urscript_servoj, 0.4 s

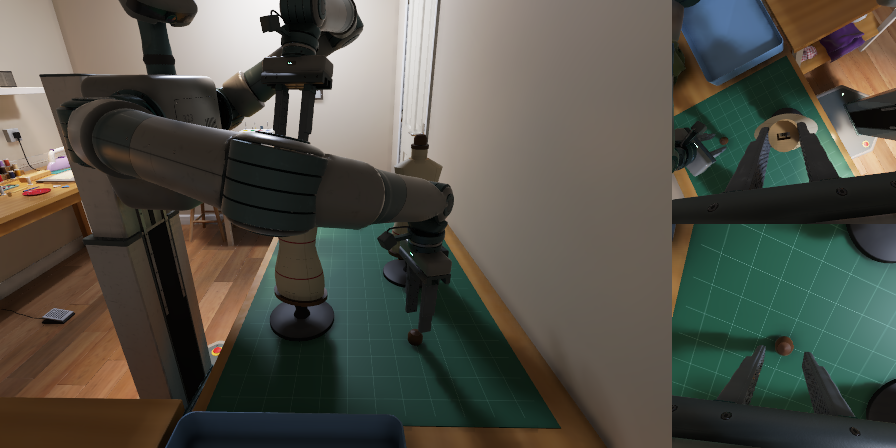R joints 88 33 -106 89 -92 73 -143, 654 -197 68, 0 0 -100, -34 94 -1, 54. L joints 121 7 -90 109 -58 67 -5, 389 -151 408, -9 -29 -95, -97 25 1, 39. Torso joints 699. Base. Camera 563 -780 528, -13 91 -40, 99 13 -2
servoj([1.5353, 0.5751, -1.8525, 1.5610, -1.6083, 1.2705, -2.4887]) # right
rq_move(148) # right
servoj([2.1154, 0.1283, -1.5679, 1.9048, -1.0042, 1.1608, -0.0853]) # left
rq_move(178) # left
set_torso([0.699])
set_base([0.000, 0.000, 0.0000])

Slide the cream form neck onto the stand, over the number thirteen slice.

servoj([2.0828, 0.1235, -1.6052, 1.9418, -1.0580, 1.1163, -0.0610]) # left
rq_move(198) # left
set_base([0.000, 0.000, -0.0003])
